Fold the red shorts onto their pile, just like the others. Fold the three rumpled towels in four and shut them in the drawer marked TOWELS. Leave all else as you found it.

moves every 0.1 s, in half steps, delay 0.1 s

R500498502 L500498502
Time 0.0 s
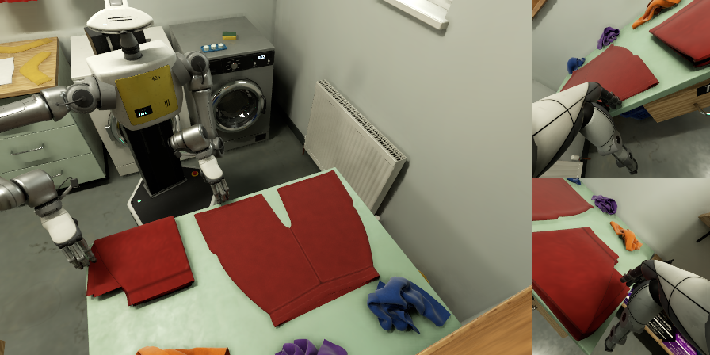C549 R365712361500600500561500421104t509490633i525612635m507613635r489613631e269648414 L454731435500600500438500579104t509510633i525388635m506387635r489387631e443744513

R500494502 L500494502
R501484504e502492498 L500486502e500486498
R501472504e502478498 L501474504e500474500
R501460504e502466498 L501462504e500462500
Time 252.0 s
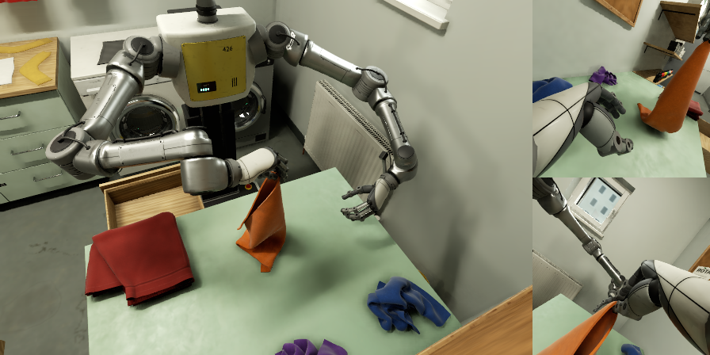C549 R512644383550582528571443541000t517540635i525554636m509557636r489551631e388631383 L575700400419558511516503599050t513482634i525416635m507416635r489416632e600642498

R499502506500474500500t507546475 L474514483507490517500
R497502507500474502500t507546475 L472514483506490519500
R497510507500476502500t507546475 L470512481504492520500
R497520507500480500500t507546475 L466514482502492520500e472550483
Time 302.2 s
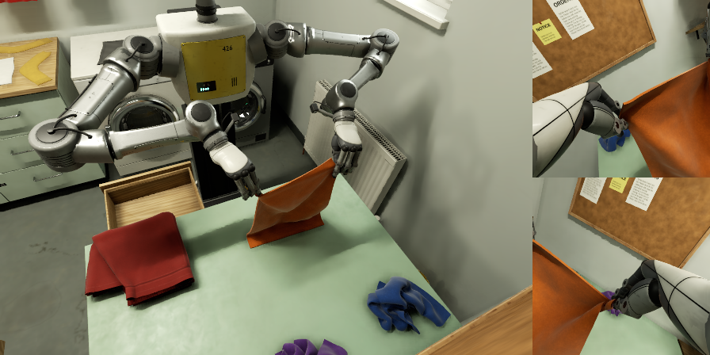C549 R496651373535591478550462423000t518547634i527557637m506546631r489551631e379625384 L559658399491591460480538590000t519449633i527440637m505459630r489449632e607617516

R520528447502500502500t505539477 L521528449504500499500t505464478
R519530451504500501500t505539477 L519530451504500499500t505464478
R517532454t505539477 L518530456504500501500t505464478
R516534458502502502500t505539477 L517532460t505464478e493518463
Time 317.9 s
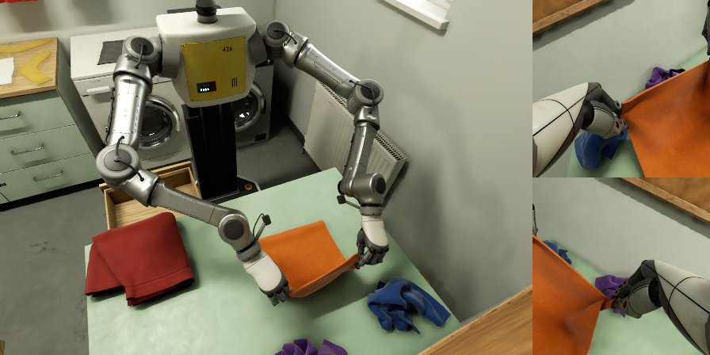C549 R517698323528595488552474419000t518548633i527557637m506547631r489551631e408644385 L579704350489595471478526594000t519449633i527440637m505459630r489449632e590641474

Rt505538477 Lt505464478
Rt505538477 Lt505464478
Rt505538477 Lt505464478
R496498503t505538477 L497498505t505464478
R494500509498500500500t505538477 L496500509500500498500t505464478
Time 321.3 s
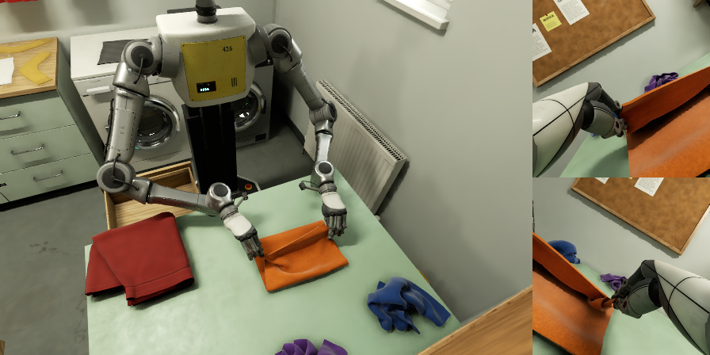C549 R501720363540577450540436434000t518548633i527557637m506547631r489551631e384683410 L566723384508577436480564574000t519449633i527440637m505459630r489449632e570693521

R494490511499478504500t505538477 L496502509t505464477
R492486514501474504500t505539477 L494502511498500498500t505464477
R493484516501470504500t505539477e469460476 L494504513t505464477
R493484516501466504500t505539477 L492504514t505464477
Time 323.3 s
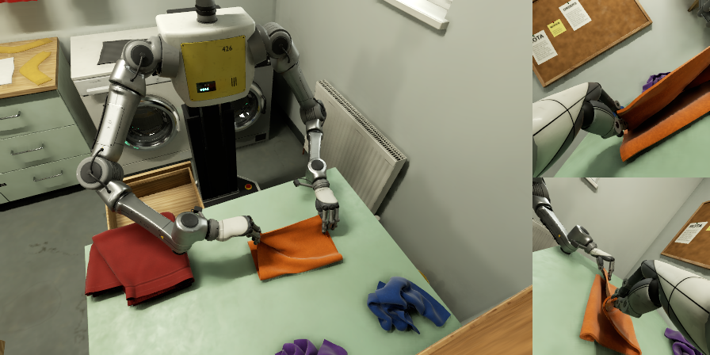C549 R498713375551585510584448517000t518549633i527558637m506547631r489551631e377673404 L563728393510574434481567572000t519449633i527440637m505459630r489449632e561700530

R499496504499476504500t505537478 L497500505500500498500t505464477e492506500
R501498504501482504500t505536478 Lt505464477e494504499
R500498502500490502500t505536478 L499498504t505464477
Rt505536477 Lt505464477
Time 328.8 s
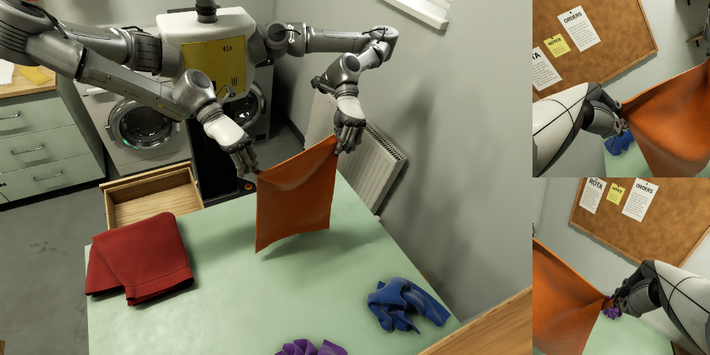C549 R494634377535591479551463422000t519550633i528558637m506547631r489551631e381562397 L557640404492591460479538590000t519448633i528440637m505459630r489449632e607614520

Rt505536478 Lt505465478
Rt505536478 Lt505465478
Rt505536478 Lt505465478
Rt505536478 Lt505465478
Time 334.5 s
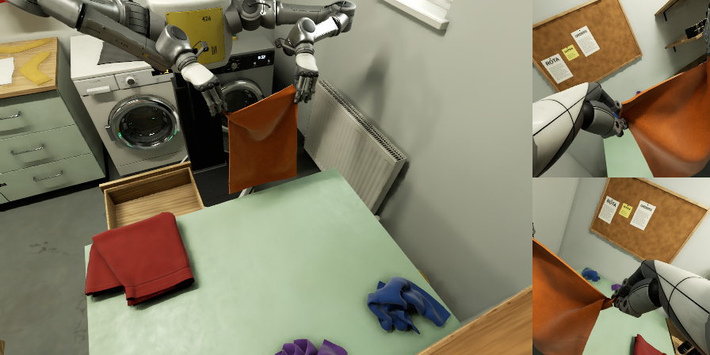C549 R469634438535591479551463423000t519550633i528558637m506547631r489551631e357563457 L532640465492591460479537590000t519448633i528440637m505459630r489449632e582614582

R493544504t505536478 L494544501t505465478
R493554504500502500500t505536478e514538477 L494552501t505465478
R493560505t505536478e518542476 L492560502500502500500t505465478
R493562505t505536478e515546475 L493562504t505465478
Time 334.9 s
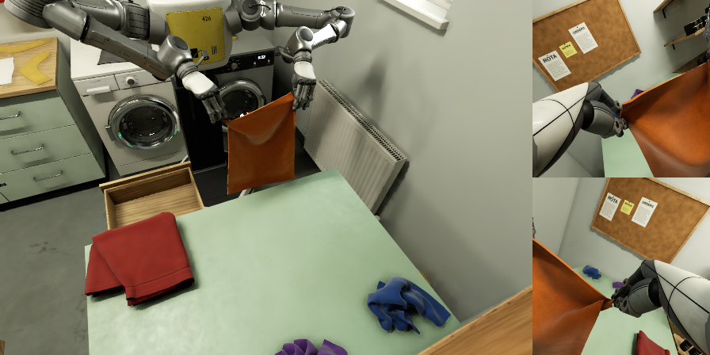C549 R468641438535591479551463423000t519550633i528558637m506547631r489551631e358569453 L532647465491591460479537590000t519448633i528440637m505459630r489449632e582620581

R493560505t505536478e516548477 L493558505t505465478
R493552505500502500500t505536478e512540479 L494550503t505465478
R493540505t505536478e511534486 L494540503t505465478
R494526503t505536478e506524491 L496526503t505465478
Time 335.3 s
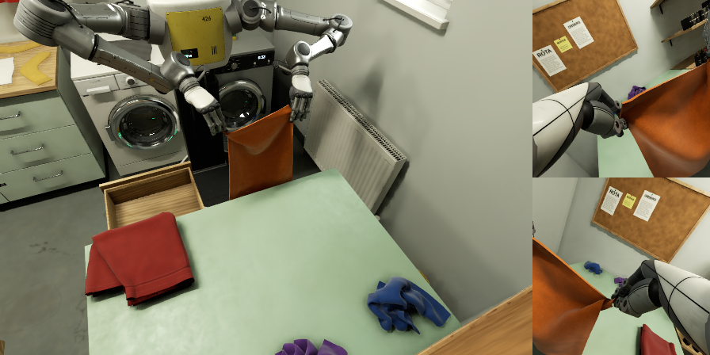C549 R467655439534591478550463422000t519550633i528558637m506547631r489551631e361578448 L531661466491591460480537591000t519448633i528440637m505459630r489449632e581629582

Rt505536478e503512495 Lt505465478
Rt505536478 Lt505465478
Rt505536478 Lt505465478
Rt505536478 Lt505465478
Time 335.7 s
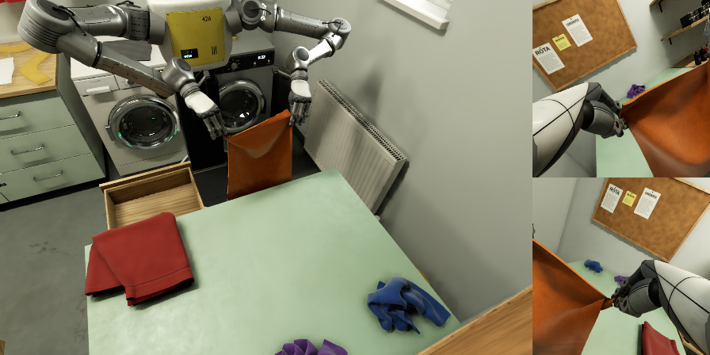C549 R467658439534591478550463422000t519550633i528558637m506547631r489551631e362581447 L530664466491591460479537591000t519448633i528440637m505459630r489449632e580631582

Rt505536478 Lt505465478
Rt505536478 Lt505465478
Rt505536478 Lt505465478
Rt505536478 Lt505465478
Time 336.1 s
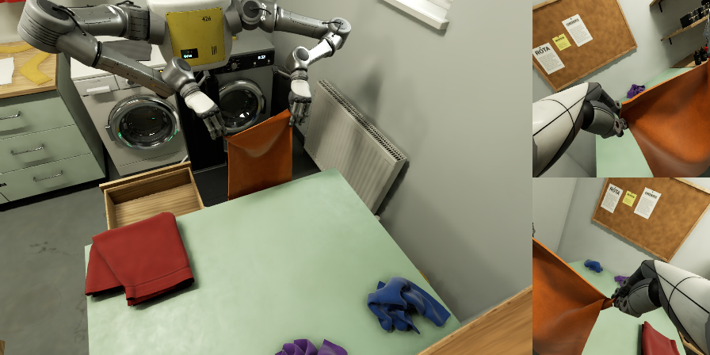C549 R467658439534591478550463422000t519550633i528558637m506547631r489551631e362581447 L530664466491591461479537591000t519448633i528440637m505459630r489449632e580632582

Rt505536478 Lt505465478
Rt505536478 Lt505465478
Rt505536478 Lt505465478
Rt505536478 Lt505465478
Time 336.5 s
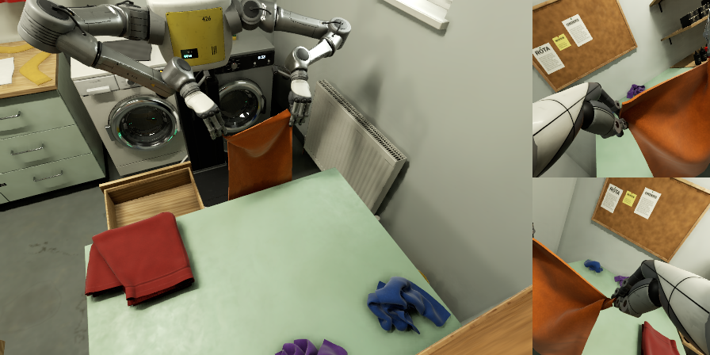C549 R467658439534591478550463422000t519550633i528558637m506547631r489551631e362580447 L530664466491591461479537591000t519448633i528440637m505459630r489449632e580631582

Rt505536478 Lt505465478
Rt505536478 Lt505465478
Rt505536478 Lt505465478
Rt505536478 Lt505465478
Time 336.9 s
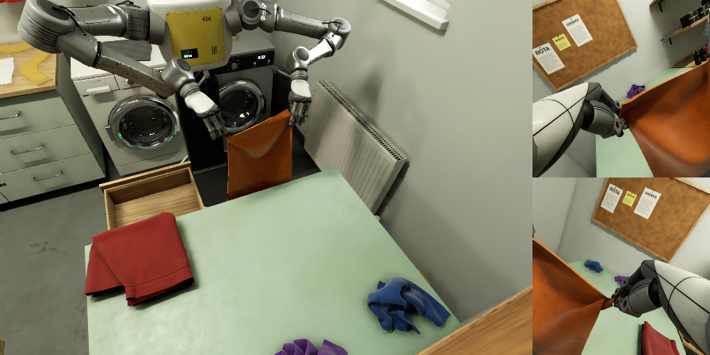C549 R467658439534591478550463422000t519550633i528558637m506547631r489551631e362580447 L530664466491591461479537591000t519448633i528440637m505459630r489449632e580631582

Rt505536478 Lt505465478
Rt505536478 Lt505465478
Rt505536478 Lt505465478
Rt505536478 Lt505465478
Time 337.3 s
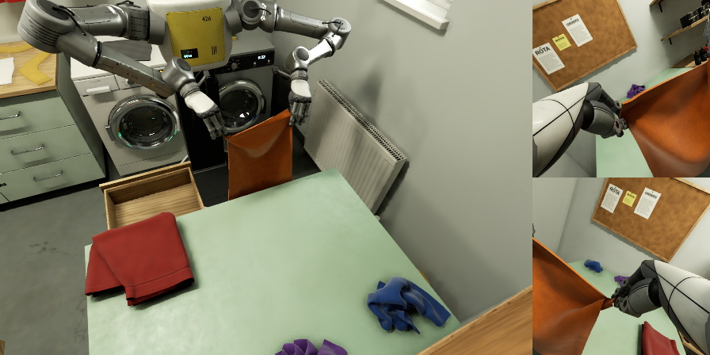C549 R467658439534591478550463422000t519550633i528558637m506547631r489551631e362580447 L530664466491591461479537591000t519448633i528440637m505459630r489449632e580631582

Rt505536478 Lt505465478
Rt505536478 Lt505465478
Rt505536478 Lt505465478
Rt505536478 Lt505465478
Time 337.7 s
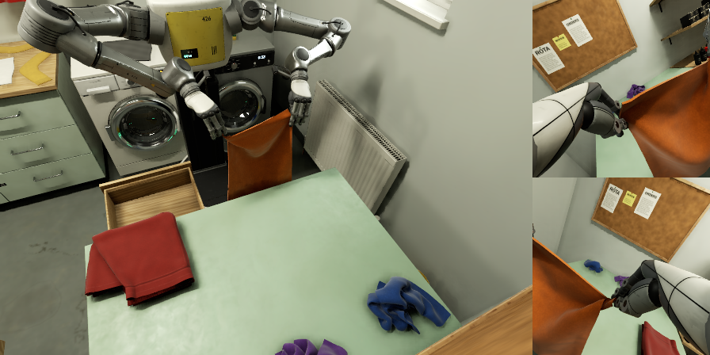C549 R467658439534591478550463422000t519550633i528558637m506547631r489551631e362580447 L530664466491591461479537591000t519448633i528440637m505459630r489449632e580631582

Rt505536478 Lt505465478
R501498494t505536478 L501498494t505465478
R505496483t505536478 L505496483t505465478
R510496469t505536478e506498499 L510494469t505465478
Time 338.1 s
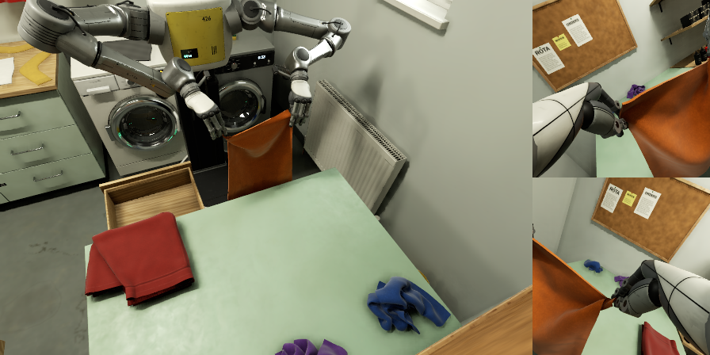C549 R467658438534591478550463422000t519550633i528558637m506547631r489551631e362581447 L531664465491591460479537591000t519448633i528440637m505459630r489449632e580632582

R516494458t505536478e508498498 L516494458t505465478
R519494451t505536478e510500498 L521494449t505465478
R522496447t505536478e514502497 L522494445t505465478
R522496445t505536478e513506495 L522494445t505465478
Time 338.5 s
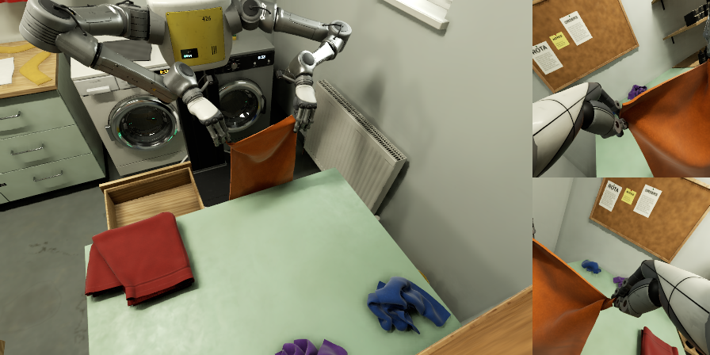C549 R471658429534592479550463422000t519550633i528558637m506547631r489551631e363580447 L535664455491592461480537591000t519448633i528440637m505459630r489449632e580632576

R521496443t505536478e515510495 L522496445t505465478
R521496443t505536478e517510495 L524496444t505465478
R521498443t505536478e521512494 L524498444t505465478
R521500443t505536478e521514492 L523498442t505464478
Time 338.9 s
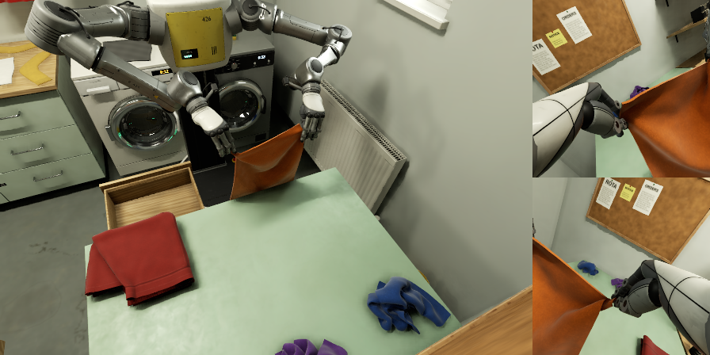C549 R477657417534592479550463422000t519550633i528558637m506547631r489551631e366581446 L540664443491592461480537591000t519448633i528440637m505459630r489449632e579633567

R521502441t505536478e525518491 L523502440t505465478
R523504440t505536478e529522490 L523504442t505465478
R521508443t505536478e531520492 L522506445t505464478
R520510445t505536478e531524492 L522508447t505464478
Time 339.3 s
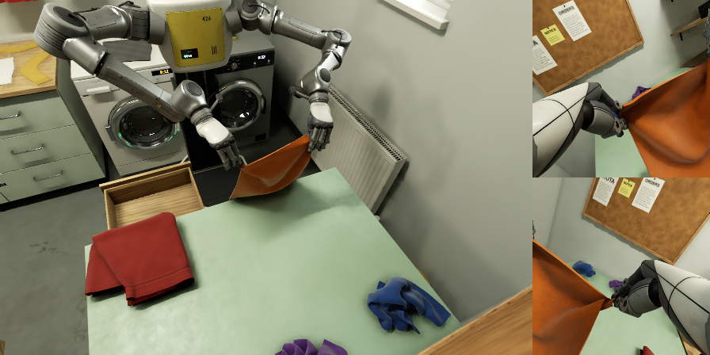C549 R482659404534592479550463422000t519550633i528558637m506547631r489551631e371583445 L545665430491592461480537591000t519448633i528440637m505459630r489449632e577633558

R519510449t505536478e527530491 L521512449t505464478
R519518453t505536478e529534490 L519516453t505464478
R518526456t505536478e531540490 L518524456t505464478
R516538458t505536478e528552488 L516536458t505464478
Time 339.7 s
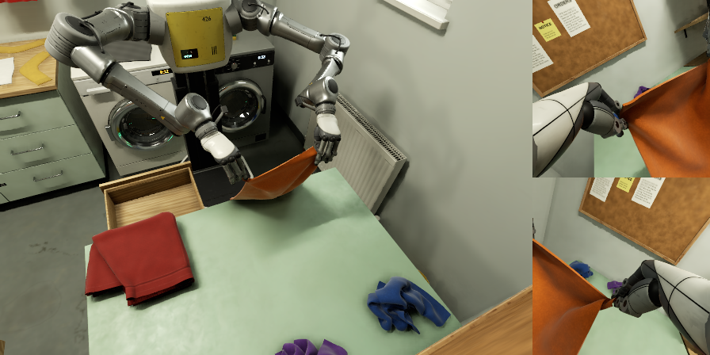C549 R486662393534592479550463422000t519550633i528558637m506547631r489551631e376588443 L550668420491592461480537591000t519448633i528440637m505459630r489449632e574634549

R514544458t505536478e528560488 L517544460t505464478
R515550460t505536478e531564490 L515548460t505464478
R513550463t505536478e533560493 L515550462t505464478
R513550463t505536478e536562495 L515548462498500498500t505464478
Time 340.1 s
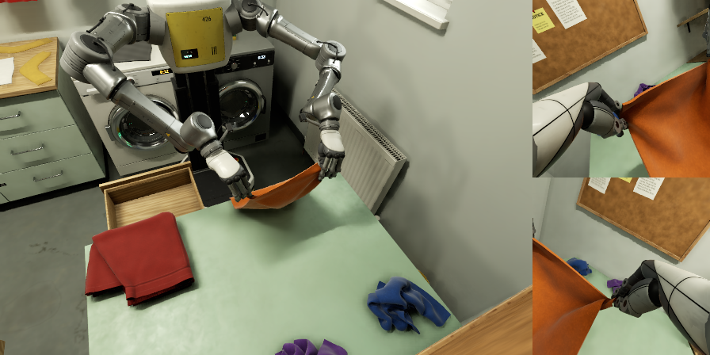C549 R490672384534592479551463422000t519550633i528558637m506547631r489551631e382598441 L553678410491592461480537591000t519448633i528440637m505459630r489449632e569639542

R515548462498500498500t505536478e532566498 L515548462t505464478
R515544460t505536478 L515544462t505464478
R513544461497502496500t505536478 L515544462496498499500t505464478
R513544463t505536478 L515542462t505464478
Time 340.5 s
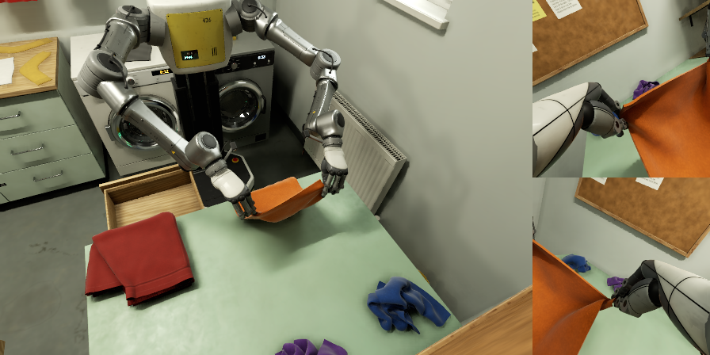C549 R494682375534591478550463422000t519550633i528558637m506547631r489551631e388609441 L557688402491591460480537591000t519448633i528440637m505459630r489449632e564644535

R513546465495500497500t505536478 L513546465t505464477
R513542465t505536478 L513542465498500498500t505464477e453506446
R512542467t505536478 L512540467496500499500t505464478
R509534474t505536478 L509532474t505464478
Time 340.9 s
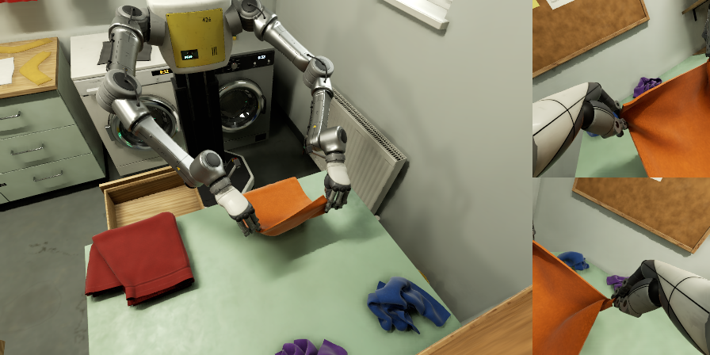C549 R497691367536591477550461423000t519550633i528558637m506547631r489551631e394624442 L560697394491591459480539590000t519448633i528440637m505459630r489449632e556647526

R507526482498502498500t505536478 L507526482498498498500t505465478
R502512491t505536478 L504510491t505465478
Rt505536478 Lt505465478
R496498503t505536478 Lt505465478
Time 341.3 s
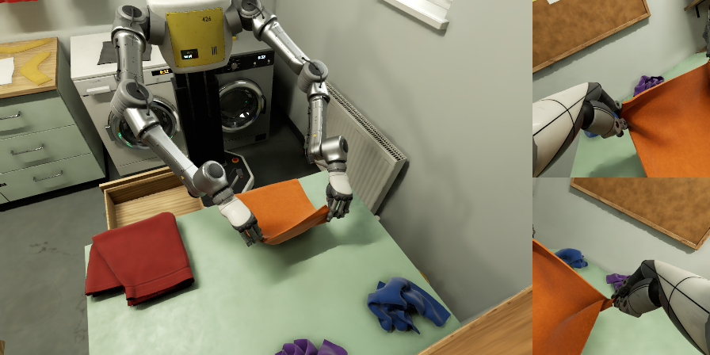C549 R499696363536590476549460423000t519550633i528558637m506547631r489551631e400633445 L562702390492590457480540589000t519448633i528440637m505459630r489449632e550648520

Rt505536478 Lt505465478
Rt505536478 Lt505465478
Rt505536478 Lt505465478
Rt505536478 L495498505t505465478
R497498507t505536478 L493498507t505465478
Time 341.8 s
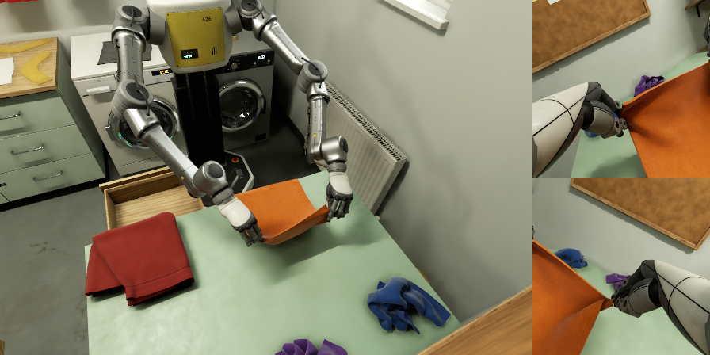C549 R499696363536590476549460423000t519550633i528558637m506547631r489551631e400633445 L562702389492590457480540589000t519448633i528440637m505459630r489449632e550649520

Rt505536478 Lt505465478
Rt505536478 Lt505465478
Rt505536478 Lt505465478
Rt505536478 Lt505465478
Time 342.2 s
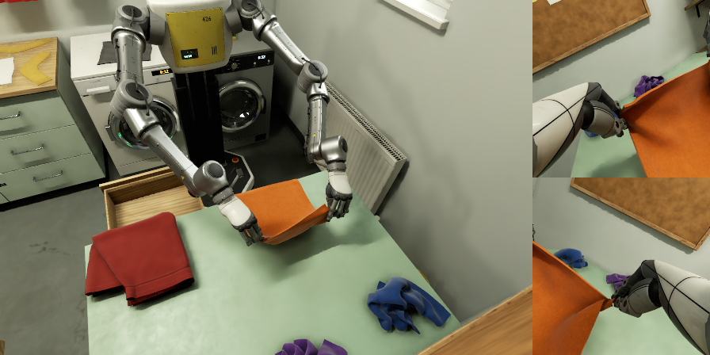C549 R499696364536590476549460423000t519550633i528558637m506547631r489551631e400633445 L562702390492590457480541589000t519448633i528440637m505459630r489449632e550649520

Rt505536478 Lt505465478
Rt505536478 Lt505465478
Rt505536478 Lt505465478
R497496505t505536478 L495496507t505465478 B501500500
R495496507t505536478 L494498509t505465478 B502500500
R494498509t505536478 L492498514t505465478 B504500500
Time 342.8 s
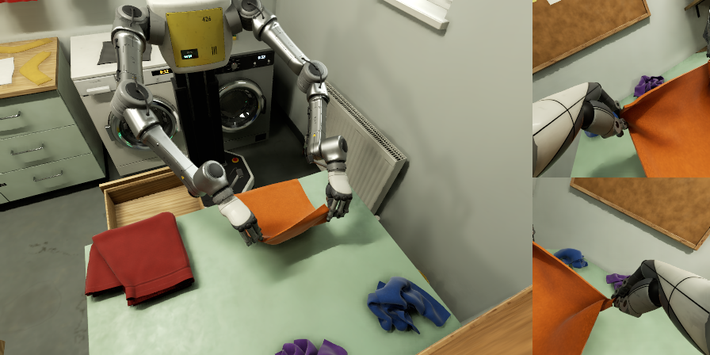C549 R499696364536590476549460423000t519550633i528558637m506547631r489551631e400633445 L562702390492590457480541589000t519448633i528440637m505459630r489449632e550649520

R492500514t505536478 L491498514t505465478 B506501500
R491498516t505536478 L489498516t505465478 B508501500
R489498518t505536478 L487500519t505465478 B509501500
R488498521t505536478 L488498523t505465478 B510500500
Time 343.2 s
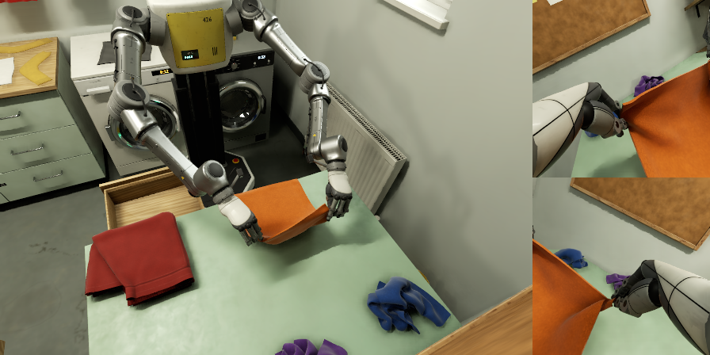C549 R499696364536590476549459423000t519550633i528558637m506547631r489551631e398632442 L562702390492590457480541589000t519448633i528440637m505459630r489449632e553651521

R486498523t505536478 L487498525t505465478 B511500499
R487498527t505536478e487494496 L485498527t505465478 B513501499
R485498527t505536478e485492497 L483498528t505465478 B514501500
R487498529500498500500t505536478e483494497 L485500529t505465478 B515501500
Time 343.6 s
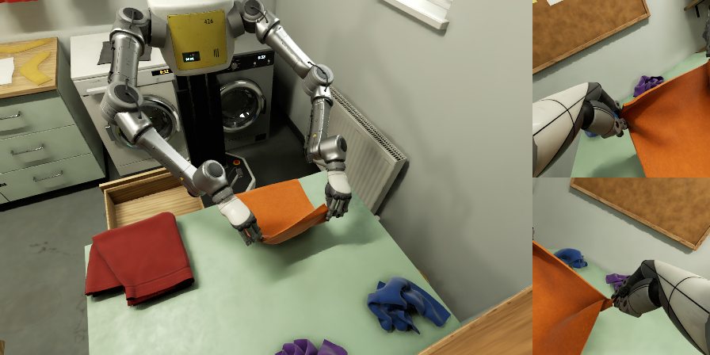C549 R498696364536590475549459423000t519550633i528558637m506547631r489551631e395630436 L561702390492590457480541589000t519448633i528440637m505459630r489449632e558655522

R485498529t505536478e481496498 L486500531t505465478 B515501500
R482498532t505536478e479494498 L482498532t505465478 B516501499
R482498534t505536478 L482498534t505465478 B517501499
R482496532t505536478 L482498534t505465478 B517501500
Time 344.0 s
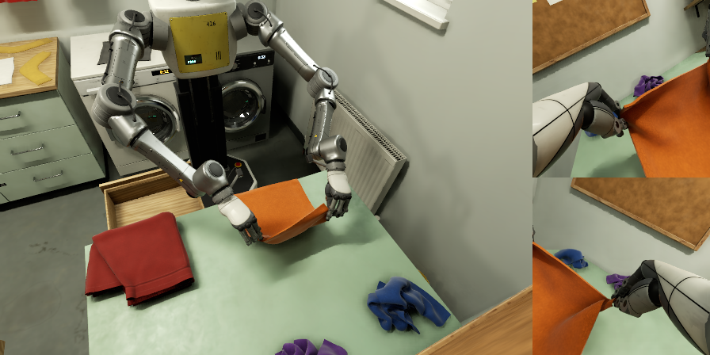C549 R498696364536590475549459423000t519550633i528558637m506547631r489551631e393628430 L561702390492590457480541589000t519448633i528440637m505459630r489449632e563658523

R484500532t505536478 L484498532t505465478 B517502500
R484498534t505536478 L482500534t505465478 B517501500
R484498534t505536478 L482496534t505465478 B518501499
R482498532t505536478 L482498534t505465478 B517501499
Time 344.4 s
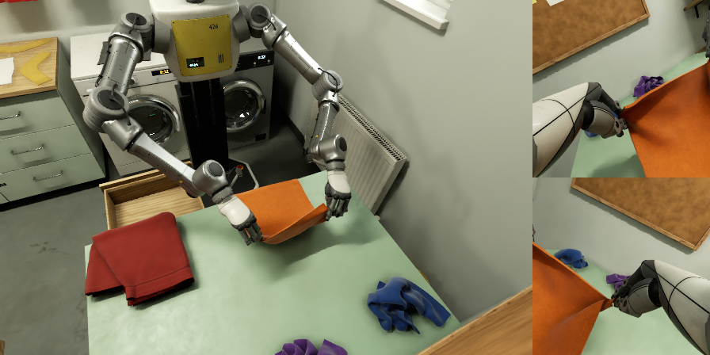C549 R498696364536590476549459423000t519550633i528558637m506547631r489551631e390626423 L561702391492590457480541589000t519448633i528440637m505459630r489449632e569661523

R482500532t505536478e487494498 L481498530t505465478 B517502499
R484498532t505536478e491494498 L486498531t505465478 B516501500
R487496529t505536478e490492500 L486498531t505465478 B515501500
R485498527t505536478 L485498529t505465478 B514501500
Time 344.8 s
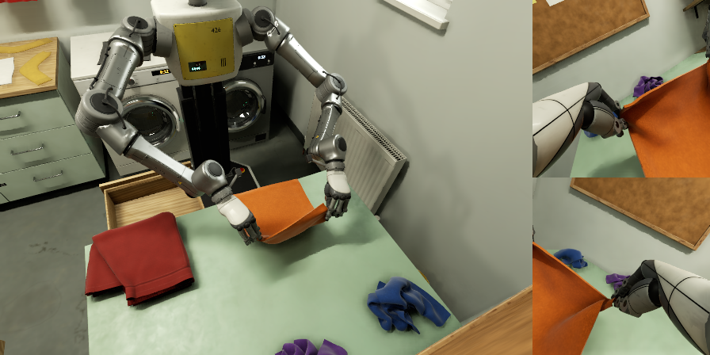C549 R498696364536590475549459423000t519551633i528558637m506547631r489551631e389624416 L561702390492590457480541589000t519448633i528440637m505459630r489449632e574664523

R485496525t505536478 L485498525t505465478 B514501500
R487498525t505536478 L488498523t505465478 B513501500
R490500520t505536478 L490498520t505465478e504500509 B511501499
R490500520t505536478 L490498520t505465478e504500509 B510501499
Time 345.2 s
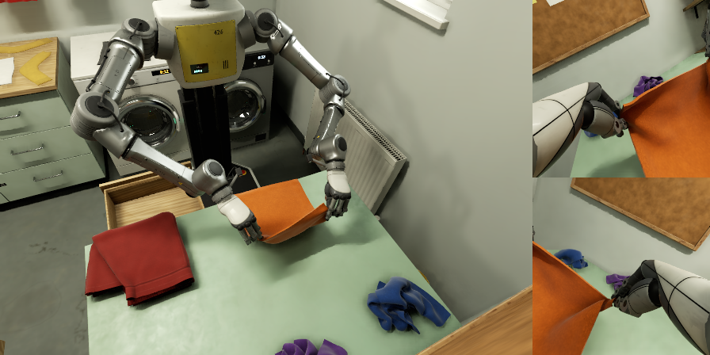C549 R498696364536590475549459423000t519551633i528558637m506547631r489551631e388623411 L561702391492590457480541589000t519448633i528440637m505459630r489449632e577665522

R491498518t505536478 L489498518t505465478e502502508 B509500500
R493498516t505536478 L491496514t505465478e501502504 B507500500
R494498511t505535478 L494498511t505465478e500500502 B505500500
R494496509t505535478 L496498509t505465478 B504501500
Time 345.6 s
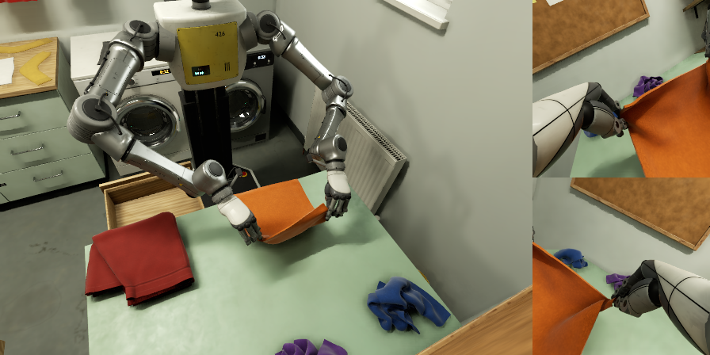C549 R498696364536590476549459423000t519551633i528558637m506547631r489551631e388623408 L561702390492590457480541589000t519448633i528440637m505459630r489449632e580665521

Rt505535478 L497498507t505465478
Rt505536478 Lt505465478
Rt505535478 Lt505465478
Rt505535478 L496496503t505465478
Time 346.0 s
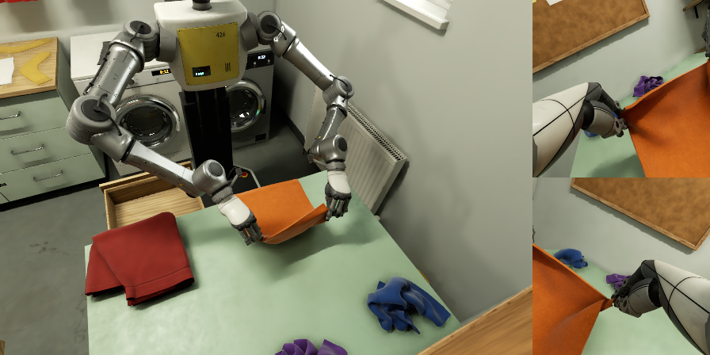C549 R498696364536590476549459423000t519551633i528558637m506547631r489551631e388623407 L561702391492590457480540589000t519448633i528440637m505459630r489449632e580665521

Rt505535478 Lt505465478
Rt505535478 Lt505465478
Rt505535478 Lt505465478
Rt505535478 Lt505465478
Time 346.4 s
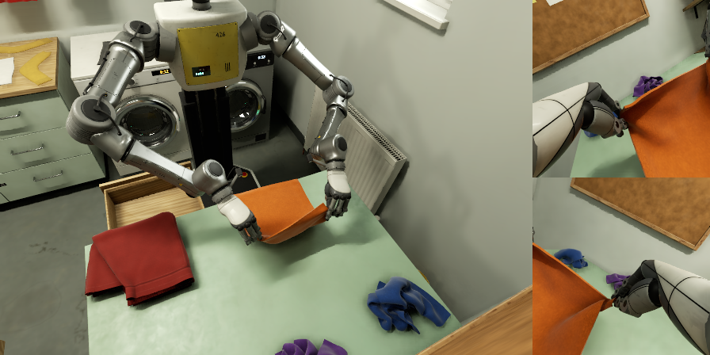C549 R498696364536590476549459423000t519551633i528558637m506547631r489551631e388623407 L561702391492590457480540589000t519448633i528440637m505459630r489449632e580665521

Rt505535478 Lt505465478
Rt505535478 Lt505465478
Rt505535478 Lt505465478
Rt505535478 Lt505465478
R501498496t505535478 L500498498t505465478
R504498489t505535478 L503498493t505465478
R508498480t505535478 L506498487502500500500t505465478
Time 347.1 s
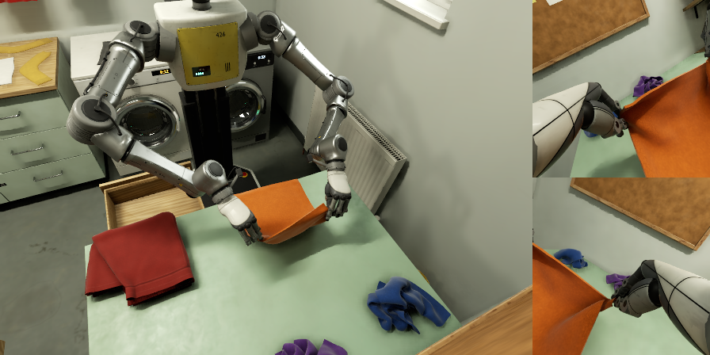C549 R498696363536590476549459423000t519551633i528558637m506547631r489551631e388623407 L561702390492590457481540589000t519448633i528440637m505459630r489449632e580665521

R511500473502500502500t505535478 L508496480t505465478
R514500469t505535478 L510496476t505465478
R515498464502500502500t505535478 L510498476502500502500t505465478
R514500467t505535478e533504500 L508496478t505465478
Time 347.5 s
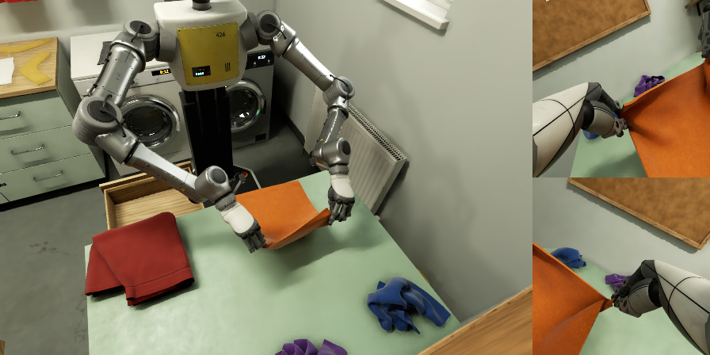C549 R501696358535591477550461423000t519551633i528558637m506547631r489551631e392624407 L563702386492591458480540590000t519448633i528440637m505459630r489449632e580664517

R512498469t505535478 L510494480502498500500t505465478
R510498476500502500500t505535478 L507496484502498500500t505465478
R508496480t505535478 L506496487t505465478
R504496489500500500500t505535478 Lt505465478
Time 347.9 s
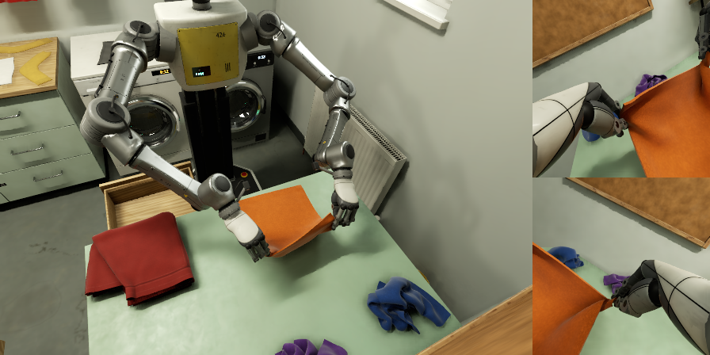C549 R504697351535591478550462422000t519551633i528558637m506547631r489551631e397624407 L565702381491591460480538590000t519448633i528440637m505459630r489449632e579661513

Rt505535478 Lt505465478
Rt505535478 Lt505465478
Rt505535478 Lt505465478
Rt505535478 Lt505465478
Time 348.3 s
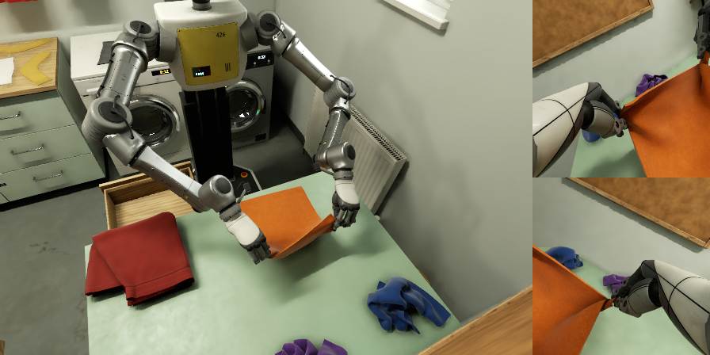C549 R505697350535591478550462422000t519551633i528558637m506547631r489551631e398624407 L566702381491591460480538590000t519448633i528440637m505459630r489449632e579661512

Rt505535478 L498498500t505465478
R498498500t505535478 Lt505465478
R498500500t505535478 Lt505465478
Rt505535478 Lt505465478
Rt505535478 Lt505465478
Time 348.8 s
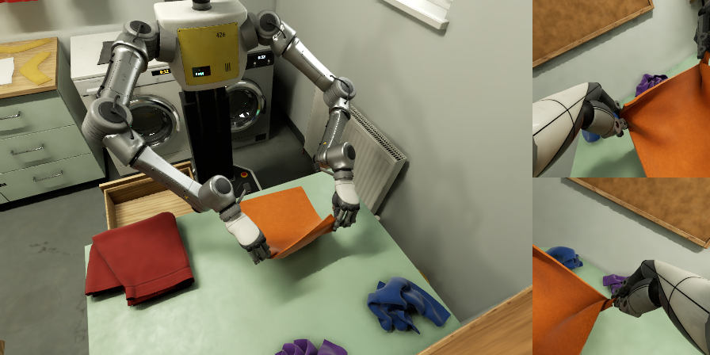C549 R505697350535591478550462422000t519551633i528558637m506547631r489551631e398624407 L566702381491591460480538590000t519448633i528440637m505459630r489449632e579661512

Rt505535478 L498498502t505465478
Rt505535478 Lt505465478
Rt505535478 Lt505465478
R497496505t505535478 L497498505t505465478
R492496514498502500500t505535478 L494498511t505465478
R489498525t505535478 L492498520498500498500t505465478
R483500538496502501500t505535478 L488500531497498496500t505465478
